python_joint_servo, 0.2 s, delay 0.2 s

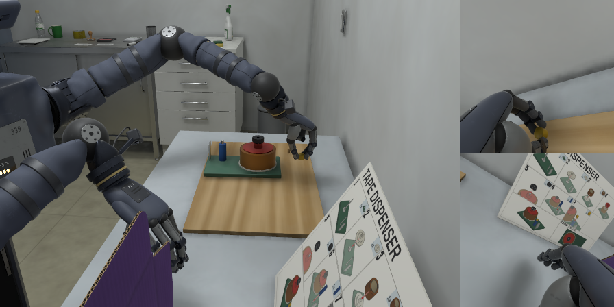R joints 78 27 -65 110 -131 102 -110, 539 -61 118, 0 0 -100, 100 0 0, 96, tips 15 -12 123, 21 106 124, 4 106 125, -13 107 122, -28 104 102. L joints -52 135 33 76 86 -56 74, 650 471 108, 0 0 -100, -71 -71 0, 10, tips 15 -35 124, 24 -61 125, 6 -61 124, -10 -41 58, -21 -40 52. Torso joints 554. Base. Camera 918 -535 556, -40 83 -40, 90 43 -1
right.servo_j([1.364, 0.467, -1.139, 1.927, -2.284, 1.776, -1.928])
right.gripper.move(0.096)
right.move_thumb(0.015, -0.012, 0.123)
right.move_index(0.021, 0.106, 0.124)
right.move_middle(0.004, 0.106, 0.125)
right.move_ring(-0.013, 0.107, 0.122)
right.move_little(-0.028, 0.104, 0.102)
left.servo_j([-0.909, 2.349, 0.574, 1.324, 1.499, -0.979, 1.290])
left.gripper.move(0.010)
left.move_thumb(0.015, -0.035, 0.124)
left.move_index(0.024, -0.061, 0.125)
left.move_middle(0.006, -0.061, 0.124)
left.move_ring(-0.010, -0.041, 0.058)
left.move_little(-0.021, -0.040, 0.052)
torso.move(0.554)
base.move(0.000, 0.000, 0.000)

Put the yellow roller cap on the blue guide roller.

left.servo_j([-0.563, 2.123, 0.456, 1.664, 1.389, -1.134, 1.314])
left.gripper.move(0.000)
left.move_thumb(0.017, -0.047, 0.119)
left.move_index(0.023, -0.054, 0.123)
left.move_middle(0.006, -0.056, 0.122)
left.move_ring(-0.011, -0.042, 0.056)
left.move_little(-0.022, -0.042, 0.051)
